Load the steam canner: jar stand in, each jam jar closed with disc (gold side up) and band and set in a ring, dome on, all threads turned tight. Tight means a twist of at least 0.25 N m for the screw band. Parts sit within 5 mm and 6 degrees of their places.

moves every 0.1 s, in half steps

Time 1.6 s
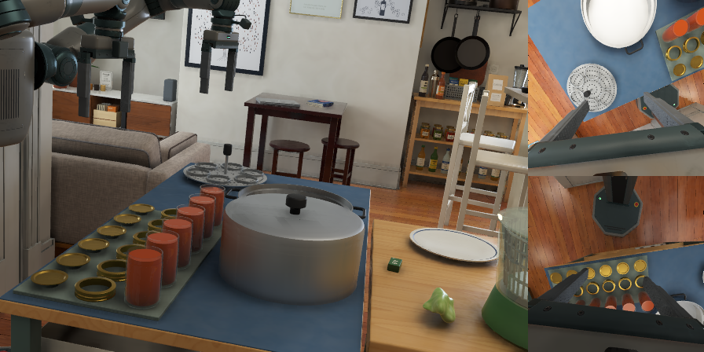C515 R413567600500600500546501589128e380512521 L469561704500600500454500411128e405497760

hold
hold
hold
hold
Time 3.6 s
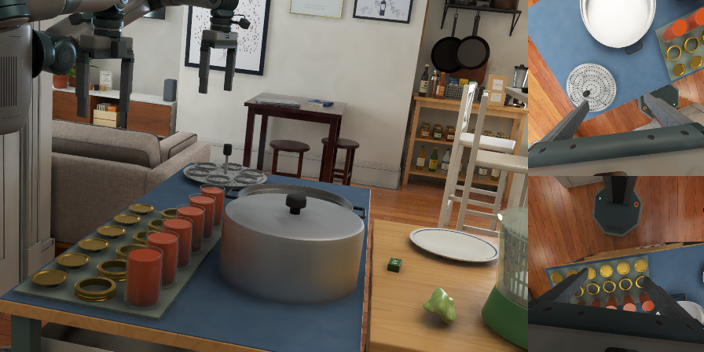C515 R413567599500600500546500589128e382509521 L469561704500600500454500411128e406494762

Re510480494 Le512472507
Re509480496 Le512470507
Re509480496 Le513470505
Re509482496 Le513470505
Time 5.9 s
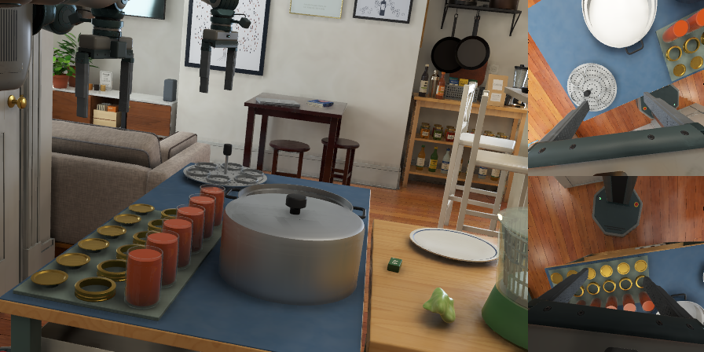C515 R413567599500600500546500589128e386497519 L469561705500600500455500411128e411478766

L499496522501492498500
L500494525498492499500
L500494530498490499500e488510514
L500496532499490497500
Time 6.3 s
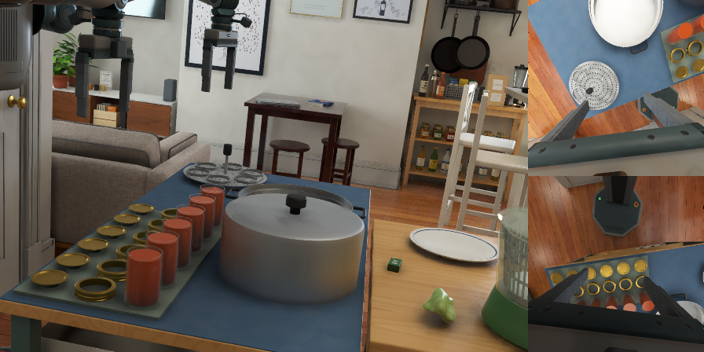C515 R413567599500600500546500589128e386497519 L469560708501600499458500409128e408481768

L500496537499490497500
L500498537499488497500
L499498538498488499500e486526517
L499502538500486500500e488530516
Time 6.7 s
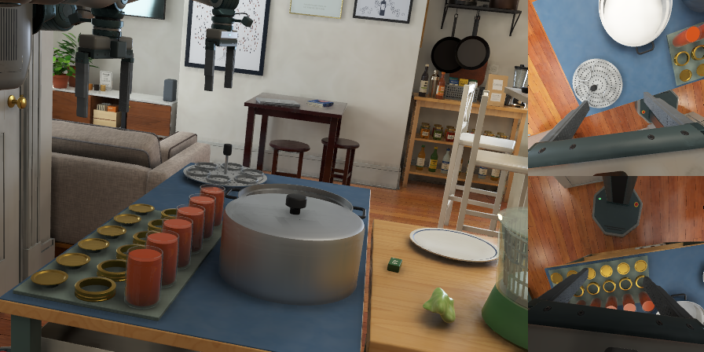C515 R413567599500600500546500589128e386497519 L470560715502600498465499406128e405484772

L497504537500486500500e488536518
L498506536500486500500e487540520
L499508534498488499500e490544517
L500510530497488501500e493548517
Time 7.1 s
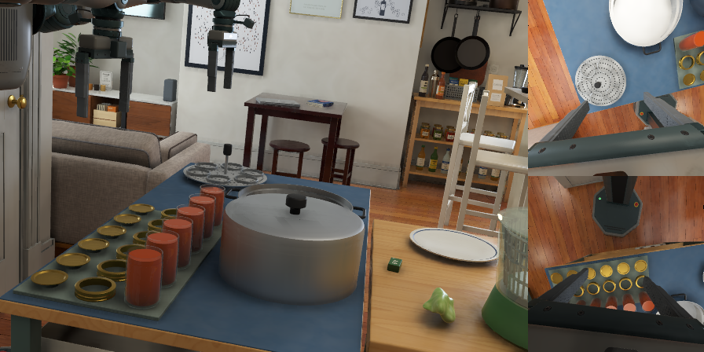C515 R413567599500600500546500589128e386497519 L471562721502600498472498404128e402489775

L499512527497488501500e498548512
L499512522497490501500e501552510
L499514518499490502500e504558509
L502514513499492502500e508560507
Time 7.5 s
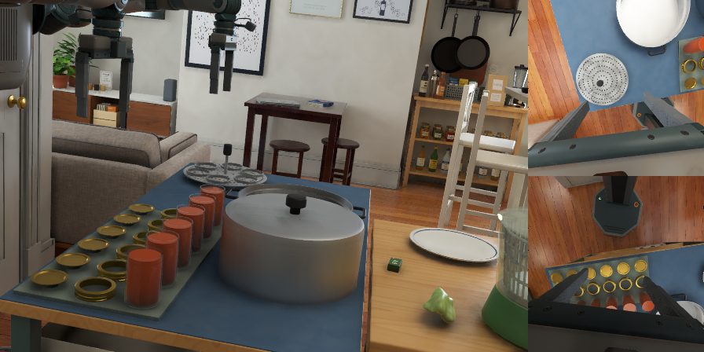C515 R413567599500600500546500589128e386497519 L471564725502600496478496403128e401496777

L505516507498492503500e511560504
L507514504499494502500e517552498
L507514499499494502500e521552496
L509510496499494502500e523546492
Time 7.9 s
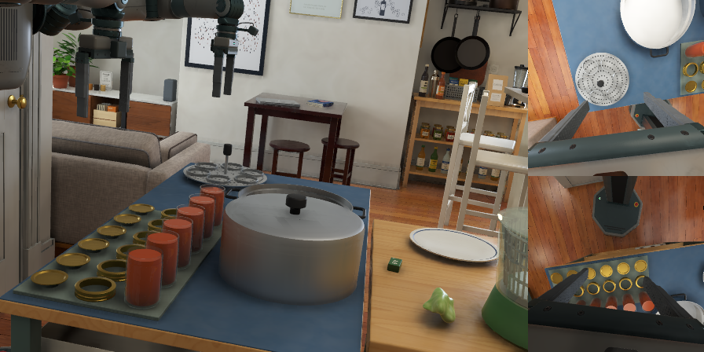C515 R413567599500600500546500589128e386497519 L473567725500600495482495402128e402503778

L509508491e528546491
L511506488e529540489
L512504486502498501500
L514502487
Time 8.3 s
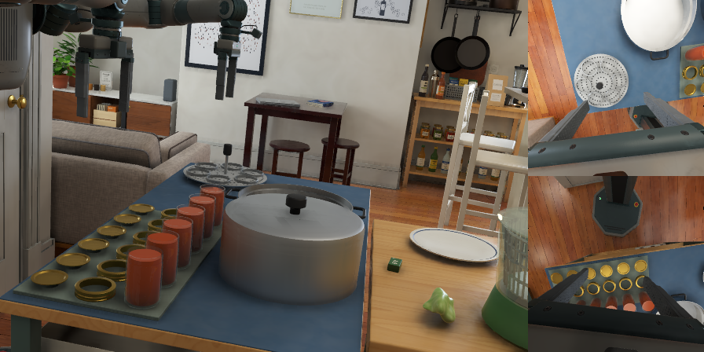C515 R413567599500600500546500589128e386497519 L475568724500600495483495402128e405509776

L515500485
L513498485502500501500
L514494483503500499500
Re500502504 L513492485504500500500e531518481
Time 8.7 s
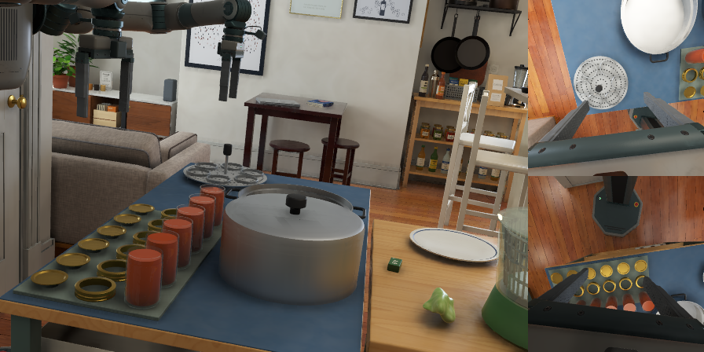C515 R413567599500600500546500589128e386497519 L478568721499600496484496401128e409513774

L513490485e530514480
L512490486504500500500e529510482
L512488486e528508483
L510490490504500497500e524506486
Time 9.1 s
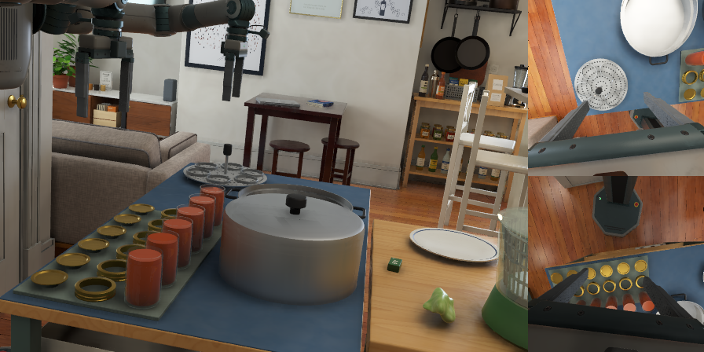C515 R413567599500600500546500589128e386497519 L480567719499600498484498401128e413515771

L508490491504500497500e519502486
L507490492e518502489
Re501502503 L504490493503500499500e516500488
L503492495
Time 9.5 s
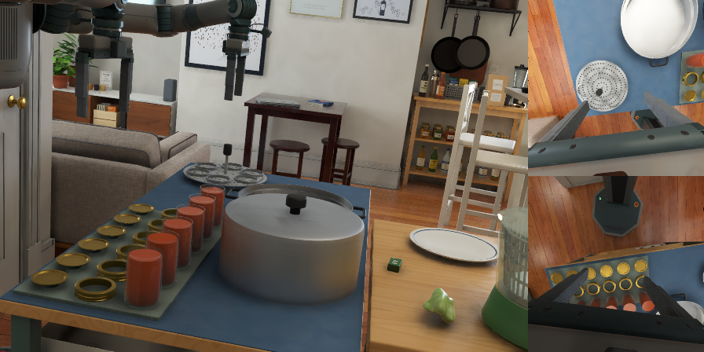C515 R413567599500600500546500589128e386497519 L482566718500600499484499401128e415515770

hold
hold
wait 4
L497496498
L495494497
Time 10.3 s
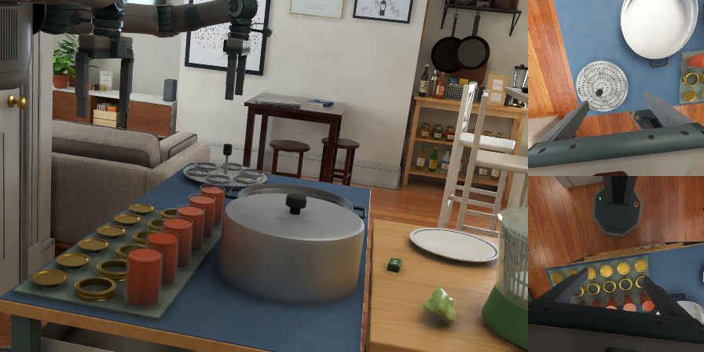C515 R413567599500600500546500589128e386497519 L482566718500600500484500401128e416515769

hold
L494496499
hold
hold
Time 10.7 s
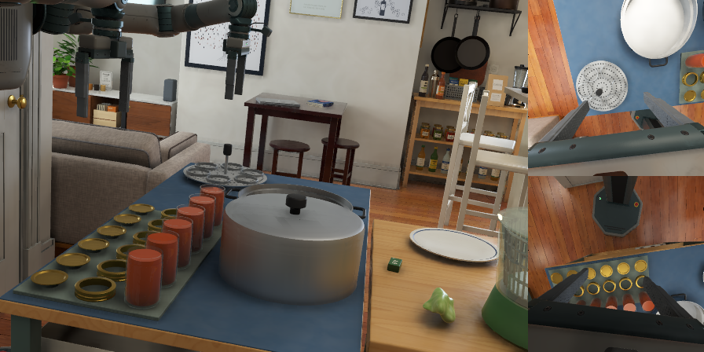C515 R413567599500600500546500589128e386497519 L482565718500600500484500401128e416515769

hold
L497510505500500496500
L496526516499500490460
L497556535498500483460
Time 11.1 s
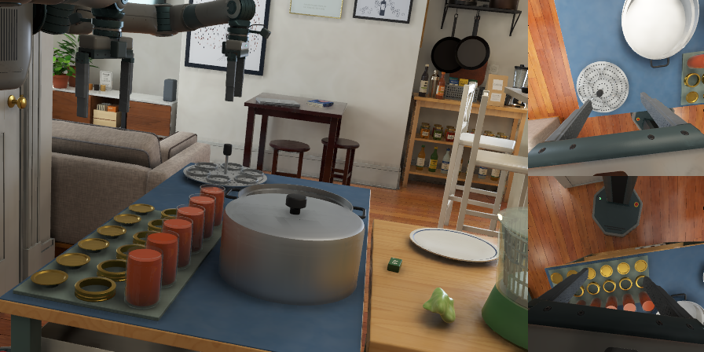C515 R413567599500600500546500589128e386497519 L482568719502600500484500401099e414514771

L494584552496500475460
L495606566494500469483
L494620572494500465500
L496622569493502464500
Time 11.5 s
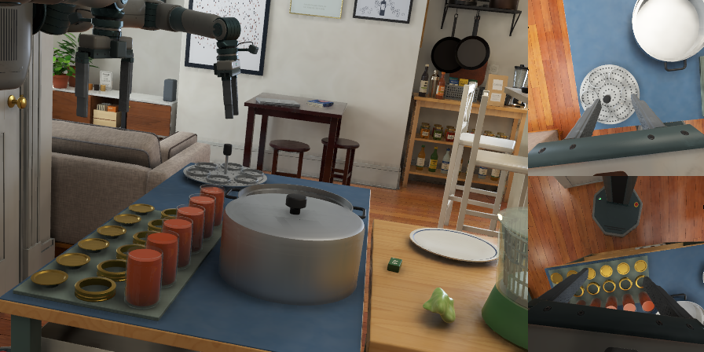C515 R412567599500600500546500589128e386497519 L482585729518598498484500401070e401511779

L495616562494502467500e432478531
L497594546495502472500e452488521
L497568530496500479500e474494510
L498540515
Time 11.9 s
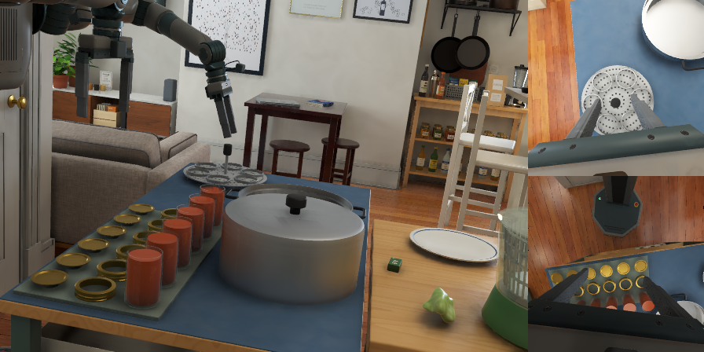C515 R413567599500600500546500589128e385497519 L482600737532595495483500401070e392507783

L497518505
L497504501499500497500
hold
hold
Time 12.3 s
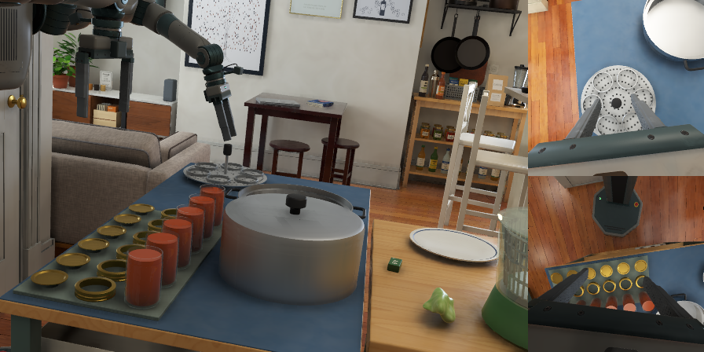C515 R413567599500600500546500589128e386497519 L482602737534594494483500401070e391507783

hold
L497512501
L497530501
L498556499
L498570499501500498500
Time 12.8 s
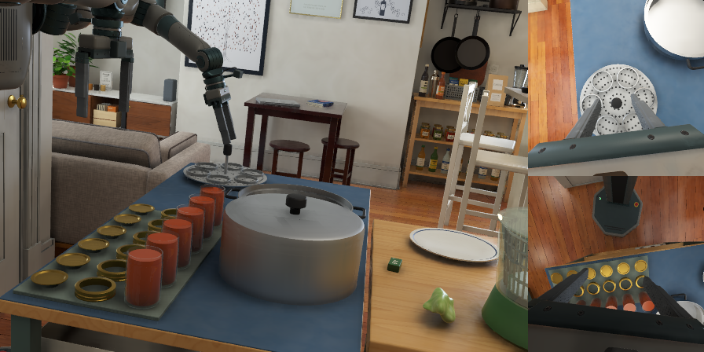C515 R413567599500600500546500589128e386497519 L482606737534594494483500401070e392508782

L498568499
L498550499
L496528500
R496498500
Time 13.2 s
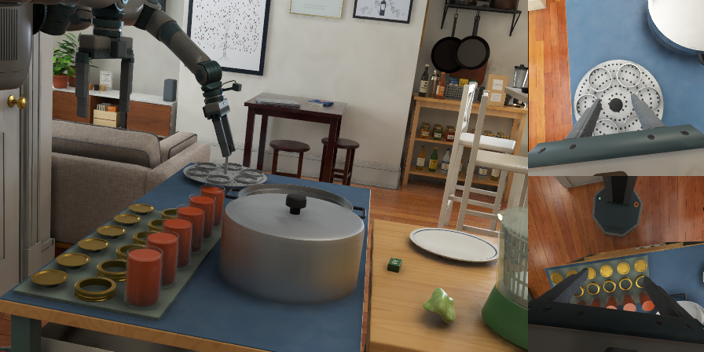C515 R413567599500600500546500589128e386497519 L482615737534594494483500401070e396510781

L496502500
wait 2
L498498499500500500460
L498498499500500500460
L497498498500500500460
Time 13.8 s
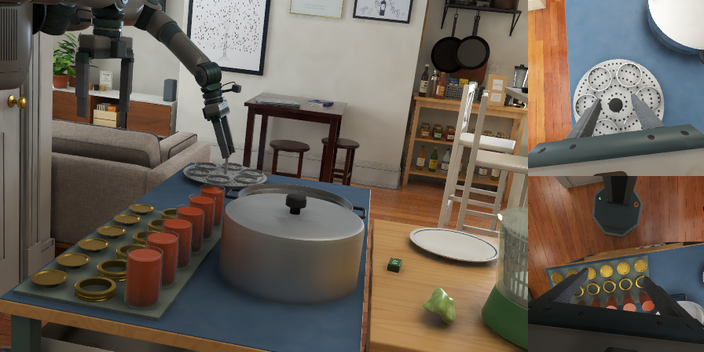C515 R413567599500600500546500589128e386497519 L482616737534594494483500401070e396510781

hold
hold
hold
L497496501500500500460
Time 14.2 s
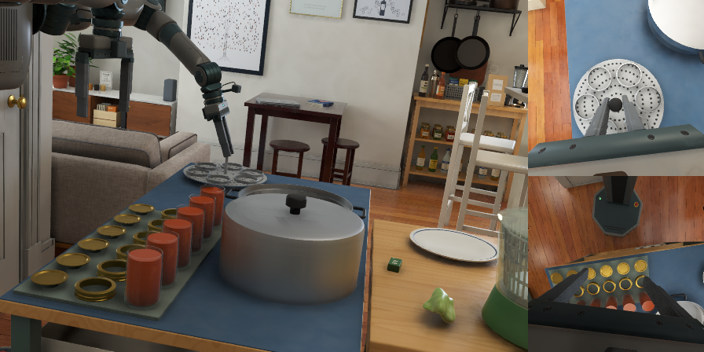C515 R413567599500600500546500589128e386497519 L482616737534594494483500401030e396510781

L497496501500500500470
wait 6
L498496499
hold
hold
L498492499
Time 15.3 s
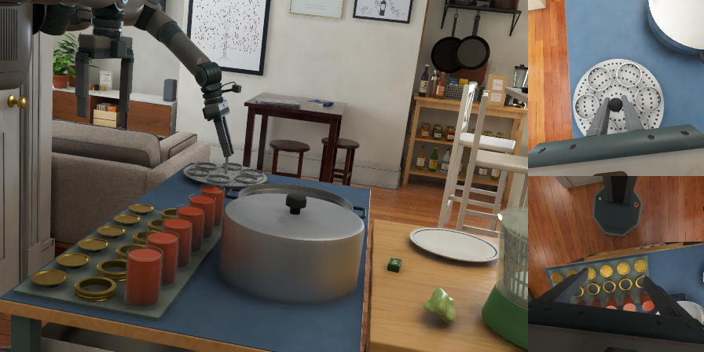C515 R413567599500600500546500589128e386497519 L482616738534594494483500401027e396510781

L498488499
L499476497
L500460491
L510438474
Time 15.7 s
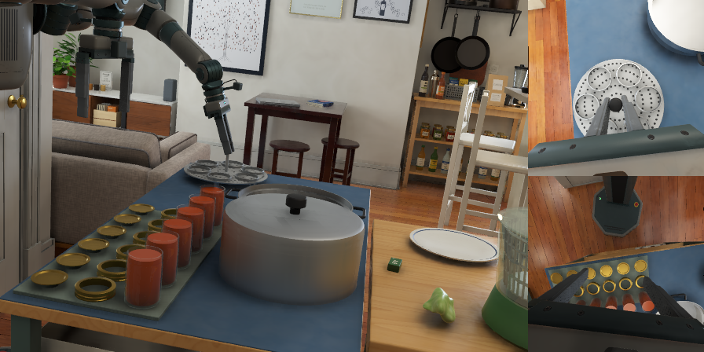C515 R413567600500600500546500589128e386497519 L482614737533594495483500401027e396509781

L524420454
L543416423
L559424398
L573438378
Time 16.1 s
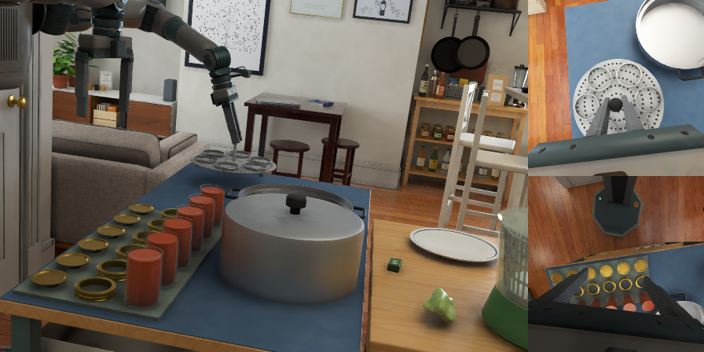C515 R413567599500600500546500589128e386497519 L489601725533594495483501401027e400511779

L579452368
L582466362
L583474361e616550411
L581480360
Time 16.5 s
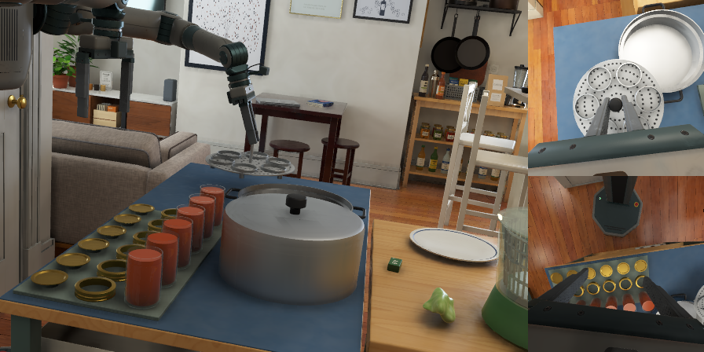C515 R413567599500600500546500589128e386497519 L503597704533594495484500401027e417520768

L583482361499500497500
L582486358
L582490358
L584492359
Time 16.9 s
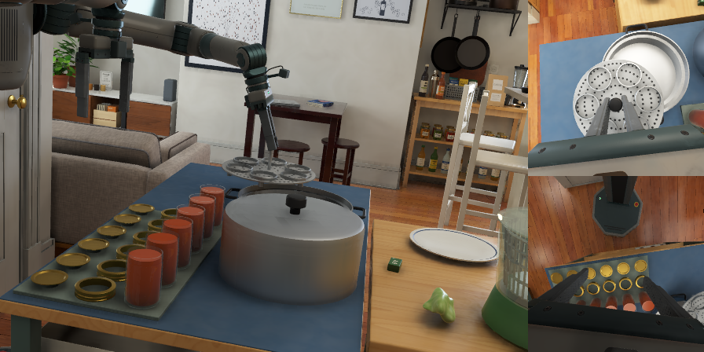C515 R413567599500600500546500589128e386497519 L517596682533594495484500401027e435526751

L583494361e590522360
L579492363
L573492374
L558492397
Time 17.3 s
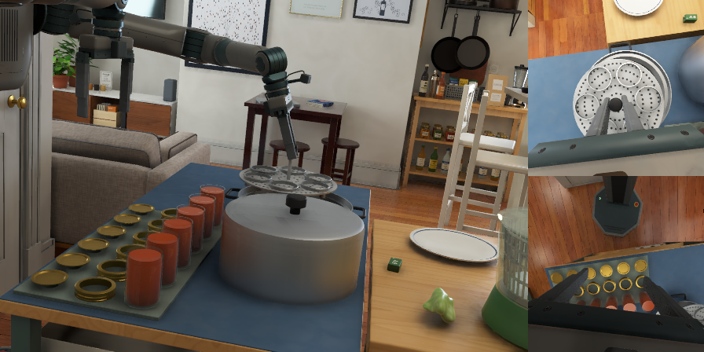C515 R413567599500600500546500589128e386497519 L531596661533594495484500401027e448530729

L541494427
L521494459
L508494482
hold
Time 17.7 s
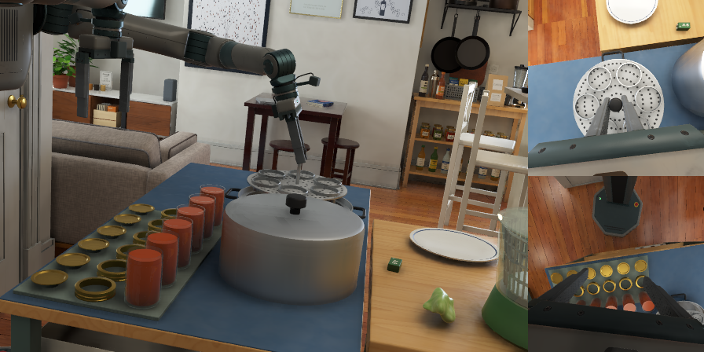C515 R413567599500600500546500589128e386497519 L535596654534594495484500401027e452531719

hold
hold
hold
hold
L496508500
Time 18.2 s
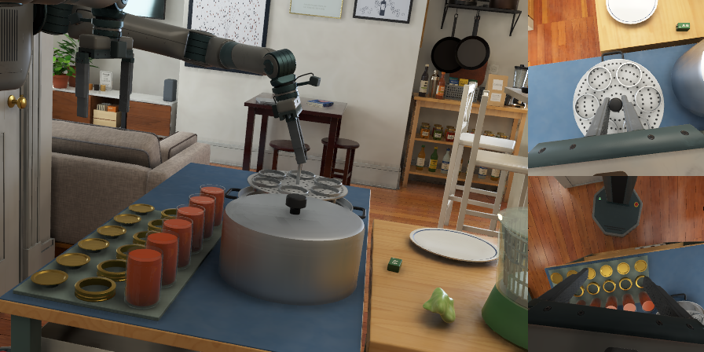C515 R413567599500600500546500589128e386497519 L535596654534594495484500401027e452531719

L496526500
L496556500
L497578498
L497584498e500536479
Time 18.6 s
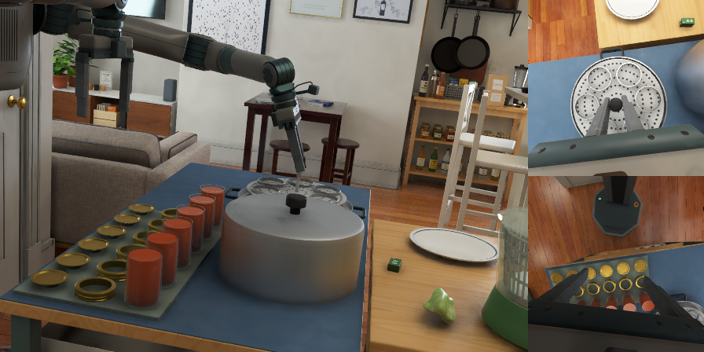C515 R413567599500600500546500589128e386497519 L535604654534594494484500401027e452534718

L496574500
L496550500
L496528500
hold
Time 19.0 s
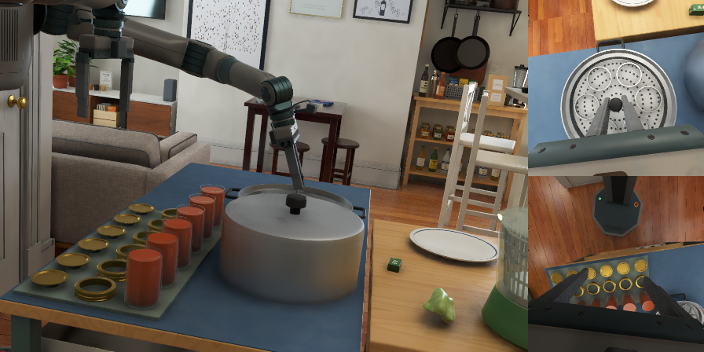C515 R413567599500600500546500589128e386497519 L535614654534594495484500401027e451538717

L496502500500500500540
L496498500500500500540
L497498501500500500540
L497500501500500500510
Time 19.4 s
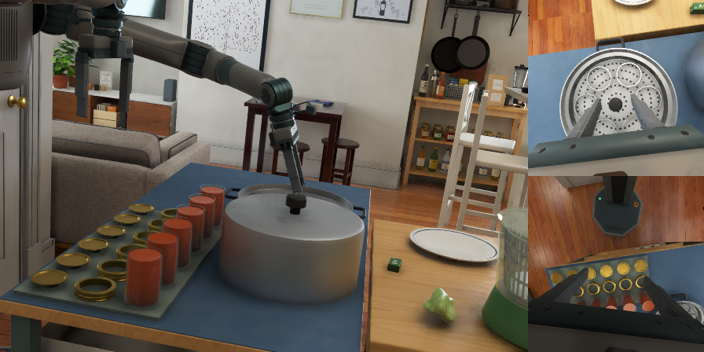C515 R413567599500600500546500589128e386497519 L535615654534594494484500401069e451539717

hold
hold
hold
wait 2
R499510490500502500500 L496480500
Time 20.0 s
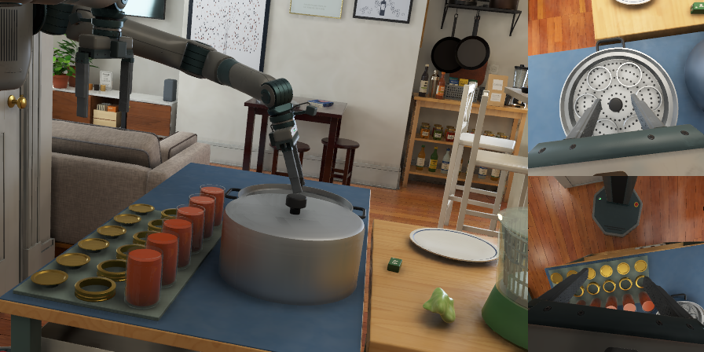C515 R413567599500600500546500589128e386497519 L535615654534594494484500401070e451539717

R502526476501506498500 L492460498
R506552453501512498500 L474430493
R507576430501518498460 L452410487502504501500
R510596412500522500460 L416410478502510505500
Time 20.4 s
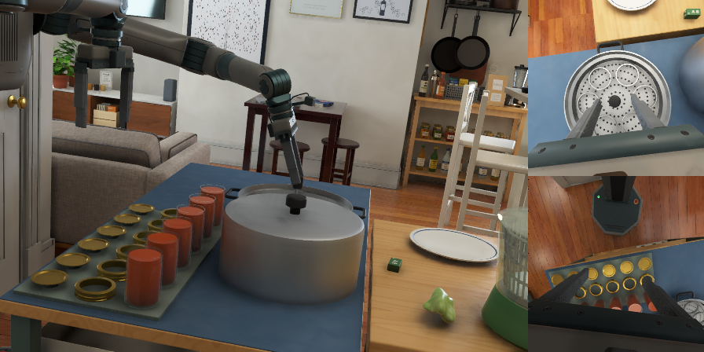C515 R414574594500600500551500586111e383502514 L532607653534594494483500401070e451536719

R512608401500524500475 L384420469502516508516e493462537
R516612394500526500500 L356444463502524513500
R516616394498528499500 L342462459504528514500
R513618395498528499500 L334480457505532516500
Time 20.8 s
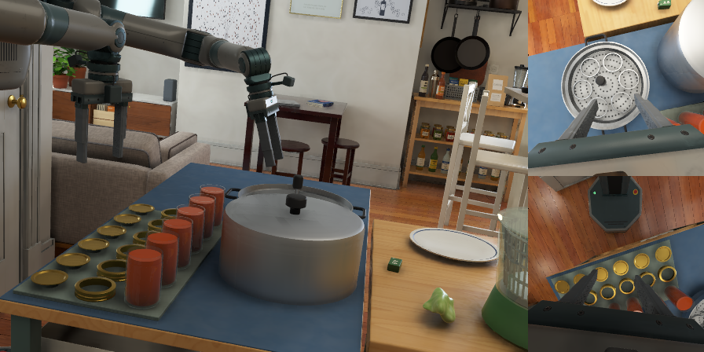C515 R417591578499600500562500578086e376514504 L513597648529595492473500404086e449531726

R513620399498528499500 L329492457506532517500
R511622410498526499500 L329502457506532517500
R510618425499524497500e465564476 L326508458509532517500
R505598446499518497500e476554486 L328516459509534517500
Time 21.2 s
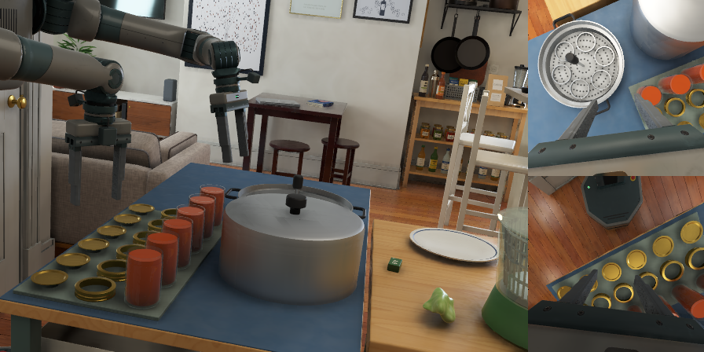C515 R419611563499600500573500568086e368525498 L487596641520598491457501410086e448531728

R501572466501514498500 L328522459509534517500
R500540484 L330530460509534517500e513520461
L334538460509532517500e515526449
R499504497 L338550462510532515500e514536442
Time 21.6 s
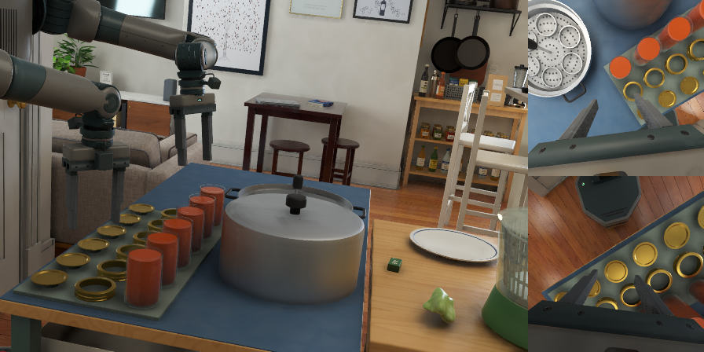C515 R420620559500600501577500564086e366530496 L464600635512599493443501418086e450534724

R498500499498500499500 L344564463510532515500e513548436
L362578468511532513500
L384586474509530512500
L416580483509524509500
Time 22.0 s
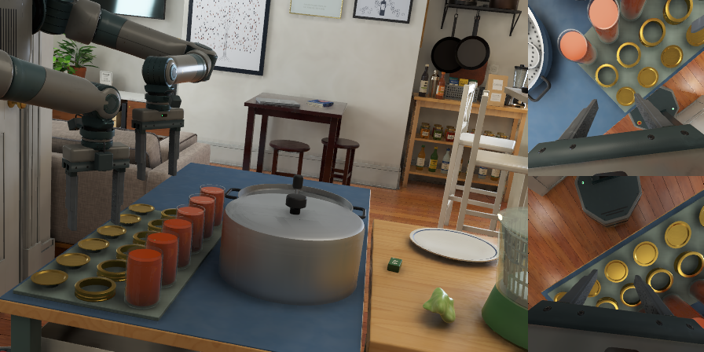C515 R420621559500600500577500563086e366531497 L439612629504600498428501431086e451542714

L444564489506518506500
L471540495
hold
hold
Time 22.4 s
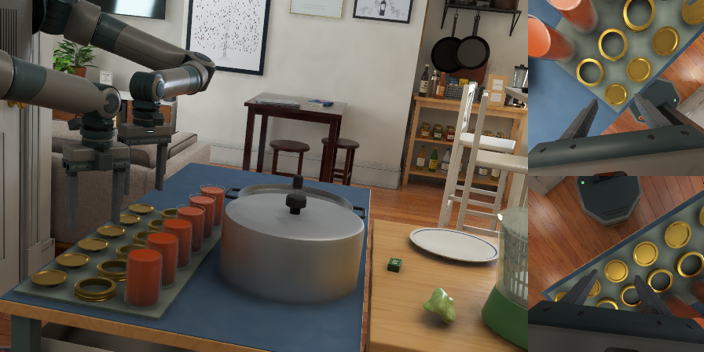C515 R420621559500600500577500564086e366530497 L432620627501600500423501436086e451548709

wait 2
L497498501
hold
R496498500
R496496500 L497500501
hold
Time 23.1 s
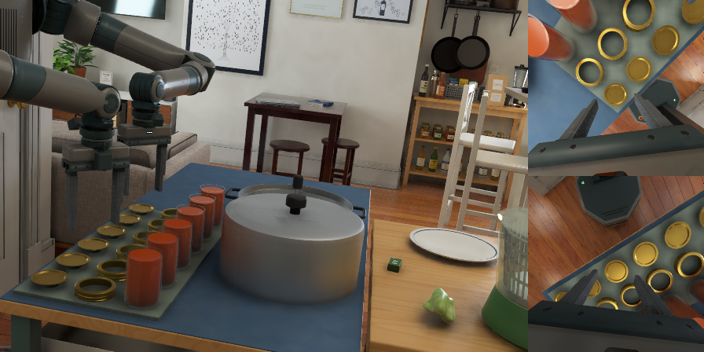C515 R420620559500600500577500564086e366530497 L432621627501600500423501437086e451548709

hold
hold
R498510499 L499510502
R498524499 L499522502
R498546499 L500542500
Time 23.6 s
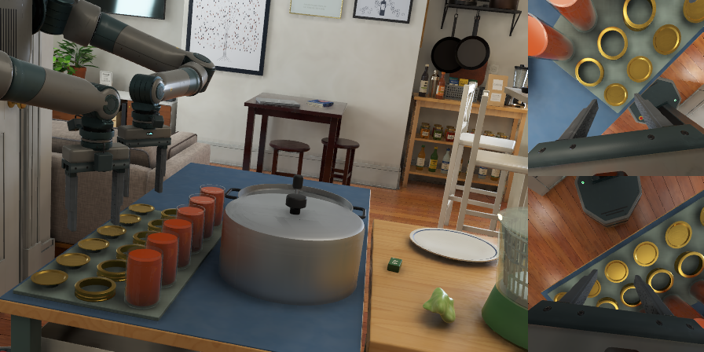C515 R420622559500600500577500564086e366531497 L432622627501600500423501437086e450549710

R498558499 L499554497499500502500
R498554499 L499552497
R498542499 L498540499
R497524501
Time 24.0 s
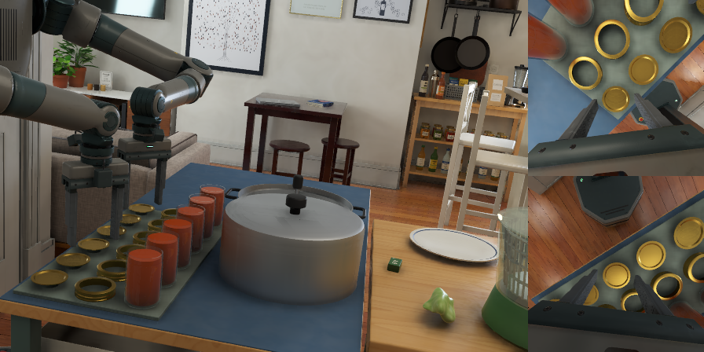C515 R420630559500600500577500564086e366536498 L432630627500600500423500436086e449553710

L497508501
hold
L497500501
R498498499500500500476 L497500501501500498476
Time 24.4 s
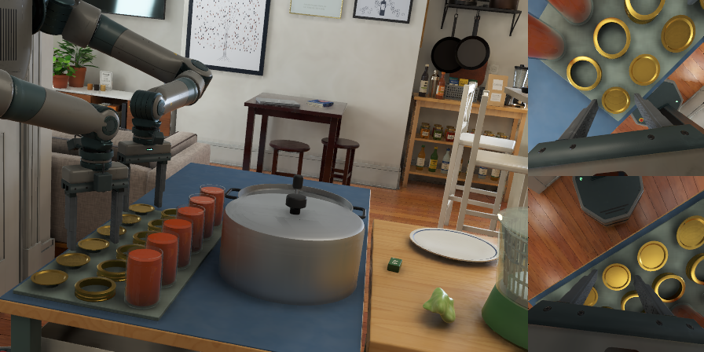C515 R420632559500600500577500564086e366537498 L432632627500600500423500437086e449553710

hold
hold
L498498499500500500500
R497498501
hold
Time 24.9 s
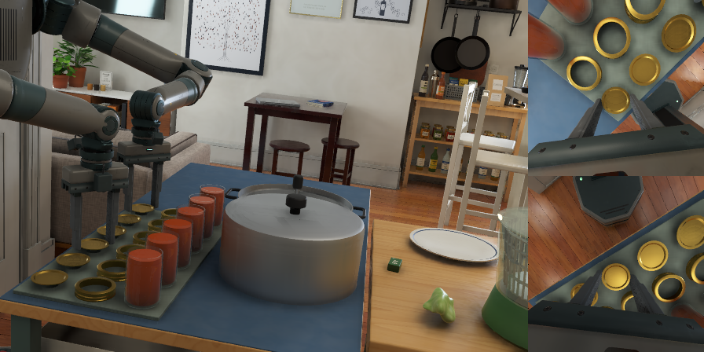C515 R420632558500600500577500564065e366537498 L432632627500600500423500437065e449554710

L497498501
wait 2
R497494501 L497492501
R498484499 L498484499
R503458499 L504458497
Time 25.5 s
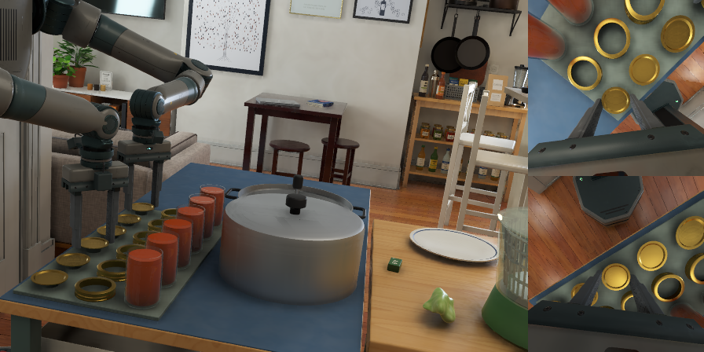C515 R420631559500600500577500564065e366537498 L432631627500600500423500436065e449553710

R511428497 L511430497e516458495
R531398494 L529398493
R552378490 L552378490
R580376485 L578374484
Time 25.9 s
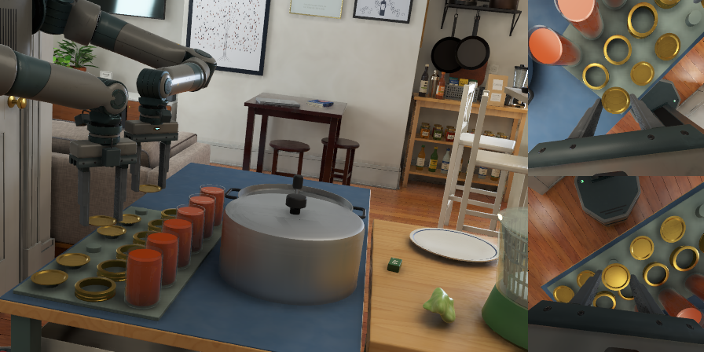C515 R425615557500600500577500564065e368529497 L438615626500600500423500437065e451545710

R603386480 L600384481
R623406477 L622404474
R638424474 L636422473
R644444473 L643444470
